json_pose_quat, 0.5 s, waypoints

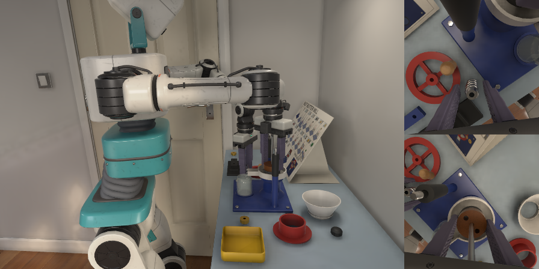R 485 18 126, 0 -1 -100, 51 -86 0, 57. L 430 177 41, 0 0 -100, -65 -76 0, 47. Base. Camera 186 -839 495, 6 96 -27, 99 -8 -6
{"right": {"position": [0.485, 0.018, 0.126], "rotation": [0.003, 0.965, 0.262, -0.002], "gripper": 0.057}, "left": {"position": [0.430, 0.177, 0.041], "rotation": [0.001, 0.938, -0.348, 0.001], "gripper": 0.047}, "base": [0.000, 0.000, 0.000]}

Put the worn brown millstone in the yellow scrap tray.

{"right": {"position": [0.485, 0.018, 0.162], "rotation": [0.002, 0.965, 0.262, -0.002], "gripper": 0.047}, "left": {"position": [0.430, 0.178, 0.075]}}
